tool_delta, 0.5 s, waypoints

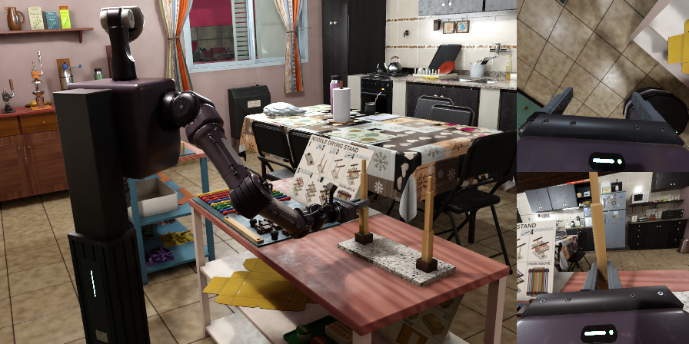R 322 563 1549, 83 -1 55, 55 -1 -83, 15. L -634 659 1970, -1 99 15, 87 9 -49, 110. Base. Camera 725, -1 27 96, 100 5 0

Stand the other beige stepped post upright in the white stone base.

R499500500499499501516 L500500500500500500500 B500500500
